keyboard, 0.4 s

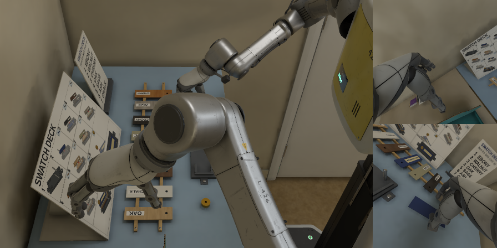R 35 1027 1068, 0 100 0, -98 0 -18, 30, tips 15 19 122, 16 83 124, 7 47 80, -11 44 71. L -98 597 388, 0 100 0, 100 0 2, 104, tips 9 10 133, 25 -112 135, 6 -113 135, -11 -113 131. Base. Camera 1076, 2 73 69, 100 -2 0

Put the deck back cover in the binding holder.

R> f36
